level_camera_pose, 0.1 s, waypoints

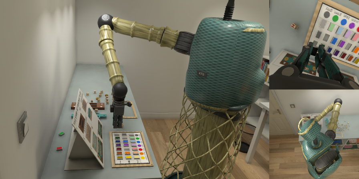R -43 708 1166, 0 100 5, 23 5 -97, 18. Base. Camera 799, 3 37 93, 100 -9 0
R489677541500600505523505403018 B500500500

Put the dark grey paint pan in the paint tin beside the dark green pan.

R490684542499600505516505401000
